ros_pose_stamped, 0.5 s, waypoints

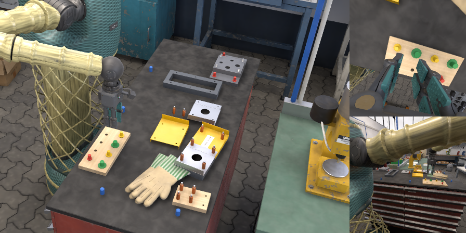R 551 -482 121, 1 1 -100, 21 -98 -1, 30. Base. Camera 1364 -1543 1214, -36 69 -62, 86 51 7
pose: {position: {x: 0.5511, y: -0.4818, z: 0.1213}, orientation: {x: -0.994, y: -0.108, z: -0.004, w: 0.003}}
gripper: {position: 0.0300}
base: {forward: 0.0000, left: 0.0000, turn_left: 0.000}

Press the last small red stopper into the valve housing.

pose: {position: {x: 0.5430, y: -0.5822, z: 0.1121}, orientation: {x: -0.994, y: -0.109, z: 0.003, w: -0.001}}
base: {forward: 0.0001, left: 0.0000, turn_left: 0.000}
